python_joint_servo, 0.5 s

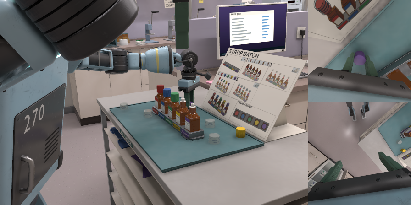R joints 126 18 -73 84 -69 115 -106, 426 -75 400, 0 0 -100, 0 100 0, 110. L joints 61 66 -42 64 -108 90 -38, 455 625 34, 1 0 -100, -49 -87 -1, 31. Torso joints 493. Base. Camera 425 -631 457, -10 95 -31, 100 9 -5
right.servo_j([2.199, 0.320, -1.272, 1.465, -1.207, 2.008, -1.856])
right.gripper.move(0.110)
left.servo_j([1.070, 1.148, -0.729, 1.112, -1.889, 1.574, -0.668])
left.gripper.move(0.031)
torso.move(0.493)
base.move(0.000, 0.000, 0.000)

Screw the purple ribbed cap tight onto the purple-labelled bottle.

left.servo_j([1.229, 1.184, -0.679, 1.214, -1.894, 1.809, -0.273])
left.gripper.move(0.020)
